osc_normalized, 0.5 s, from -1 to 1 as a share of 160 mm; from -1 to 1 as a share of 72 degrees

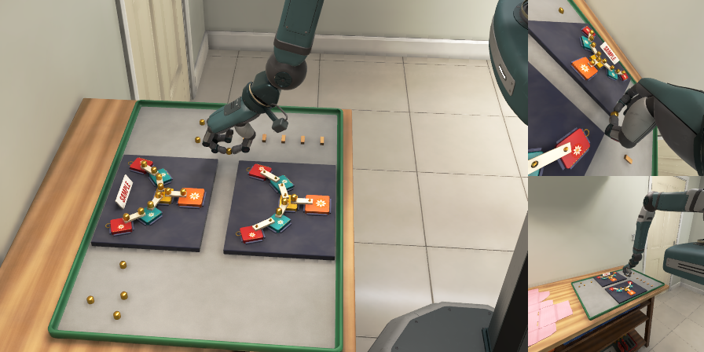R 612 -38 53, 1 -11 -99, 100 5 0, 2, tips 17 34 106, 18 57 107, 7 44 68. Base. Camera 429 1045 945, 8 -75 -66, -100 -10 -1

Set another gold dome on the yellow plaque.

[-0.586, 0.443, -0.011, 0.000, 0.000, 0.112, 1.00, 0.000, 0.000, 0.000, 0.000, 0.000, 0.000, 0.000, 0.000, 0.000, 0.000, 0.000, 0.000]
